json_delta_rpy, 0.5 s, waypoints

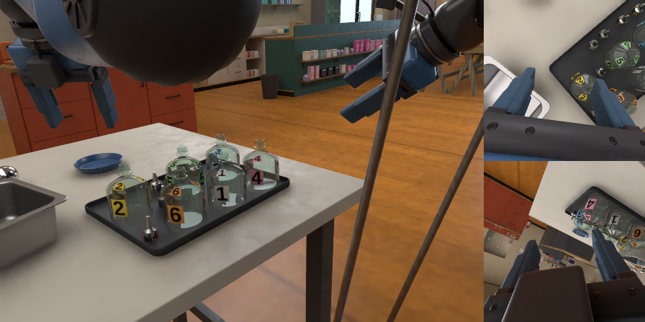R 394 -95 171, 71 39 -59, -70 50 -51, 72. L 479 314 169, 39 -12 -91, -37 -93 -4, 76. Base. Camera -109 255 282, 90 -28 -34, -32 -95 -5

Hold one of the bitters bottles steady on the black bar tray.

{"right": {"position": {"x": 11.5, "y": 125.8, "z": -16.1}, "rotation": {"roll": -40.9, "pitch": -8.5, "yaw": 51.2}}, "left": {"position": {"x": -23.8, "y": -42.2, "z": -49.0}, "rotation": {"roll": 6.6, "pitch": 21.3, "yaw": -7.8}, "grip": 0.31}, "base": {"forward": 0.1, "left": 0.0, "turn_left": 0.0}}
